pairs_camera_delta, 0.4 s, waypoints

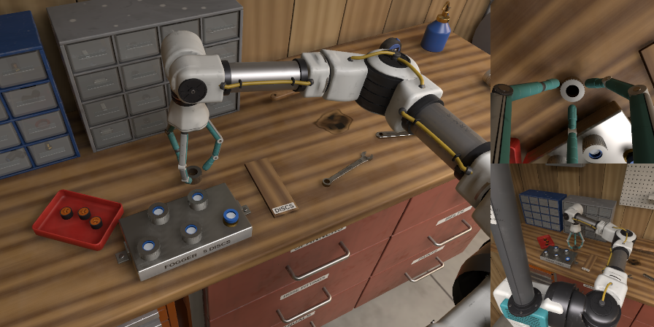R -121 13 947, -4 69 72, 77 48 -42, 48, tips 0 -31 200, 26 15 199, -26 15 200. Camera 725, 4 -69 -72

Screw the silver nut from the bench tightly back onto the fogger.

position x=-1 y=+12 z=+13 index index_x=+0 index_y=+1 index_z=+0 middle middle_x=+0 middle_y=+0 middle_z=+0
